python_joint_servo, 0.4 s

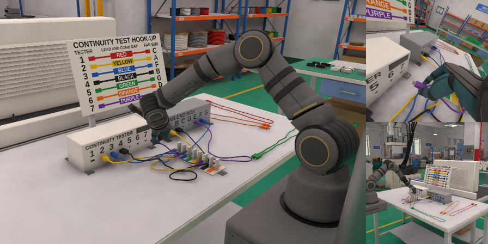R joints 6 43 27 92 106 -61 -26, 586 12 63, 39 3 -92, 5 -100 -1, 2, tips 13 28 104, 14 47 106, 6 37 53. Torso joints 514. Base. Camera -138 670 525, 63 -68 -37, -72 -69 3
arm.servo_j([0.110, 0.758, 0.474, 1.598, 1.852, -1.073, -0.458])
arm.gripper.move(0.002)
arm.move_thumb(0.013, 0.028, 0.104)
arm.move_index(0.014, 0.047, 0.106)
arm.move_middle(0.006, 0.037, 0.053)
torso.move(0.514)
base.move(0.000, 0.000, 0.000)

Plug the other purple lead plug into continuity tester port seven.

arm.servo_j([0.090, 0.918, 0.438, 1.397, 1.876, -1.129, -0.477])
arm.gripper.move(0.000)
arm.move_thumb(0.015, 0.050, 0.096)
arm.move_index(0.017, 0.026, 0.095)
arm.move_middle(0.005, 0.037, 0.053)
